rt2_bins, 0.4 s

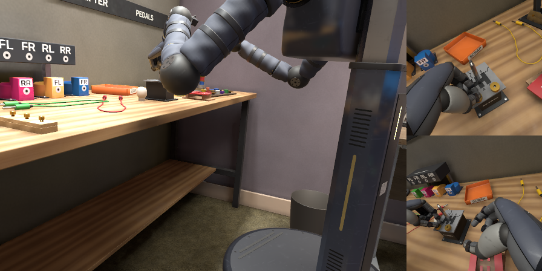R 560 39 895, -33 75 -58, 91 41 1, 17, tips 15 25 125, 15 69 125, 6 44 74, -10 40 66, -21 39 60. L 521 207 847, 10 -33 -94, -96 -28 -1, 0, tips 18 -50 121, 15 -63 126, 6 -44 74, -10 -40 65, -22 -39 59. Base. Camera -369 846 882, 71 -67 -22, -67 -74 7

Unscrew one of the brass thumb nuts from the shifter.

0 128 128 128 128 128 128 211 128 128 128 128 128 128 128 128 128 128 128 128 128 128 128 128 127 128 127 127 133 255 128 127 128 128 129 128 128 128 127 128 128 128 128 128 128 128 128 128
